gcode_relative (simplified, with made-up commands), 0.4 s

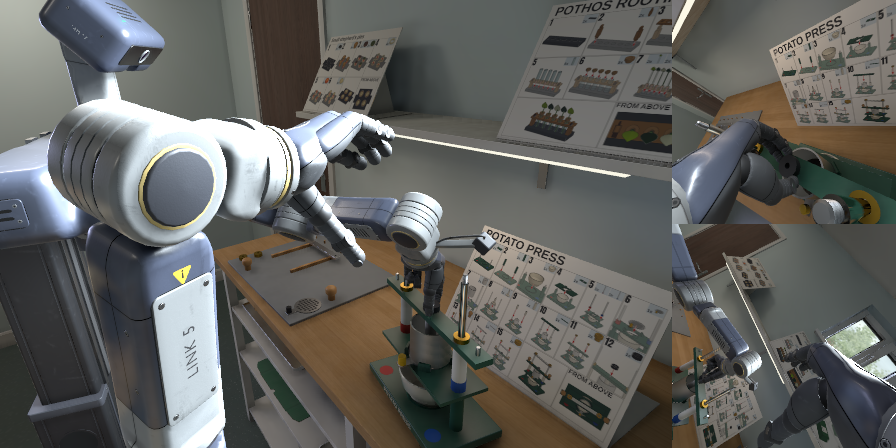R 321 -360 539, 67 23 -71, 36 73 58, 96, tips 15 -12 123, 21 106 124, 4 106 125, -13 107 122, -28 104 102. L 536 -129 237, 0 0 -100, -59 -81 0, 27, tips 15 -25 124, 24 -67 125, 6 -66 126, -10 -40 66, -21 -39 60. Base. Camera 192 -739 675, 25 90 -37, 96 -28 -6

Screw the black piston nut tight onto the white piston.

T1 G91 G1 X-0.2 Y-0.4 Z0.0
T2 G91 G1 X-0.3 Y-0.1 Z-2.5 A0.0 B0.0 C0.0 S7.6
T2 M100 (thumb) 2.7 -27.2 -11.1
T2 M100 (index) -1.7 12.2 -4.0
T2 M100 (middle) 0.0 12.4 -6.0
T2 M100 (ring) 0.0 0.0 -4.0
T2 M100 (little) 0.2 -0.3 -3.2
